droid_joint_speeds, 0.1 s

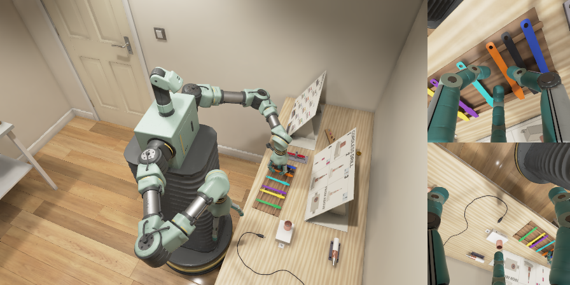R joints 100 67 -82 133 -119 124 114, 343 -303 1067, 0 0 -100, 0 100 0, 142, tips 0 -82 147, 71 41 147, -71 41 147. L joints 71 33 -87 94 -138 101 110, 508 162 841, 0 0 -100, 17 98 0, 28, tips 0 22 147, 19 -11 147, -19 -11 147. Torso joints 394. Base. Camera 560 -822 2101, -26 63 -73, 95 30 -8

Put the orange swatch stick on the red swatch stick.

[0.00, 0.00, 0.00, 0.00, 0.00, 0.00, 0.00, 0.00, 0.000, 0.000, 0.000, 0.000, 0.000, 0.000, 0.000, 0.000, 0.000, -0.05, -0.01, -0.01, -0.04, -0.02, -0.05, 0.00, 0.81, 0.000, 0.000, 0.000, 0.000, 0.000, 0.000, 0.000, 0.000, 0.000, 0.000, 0.000, 0.000, 0.00]
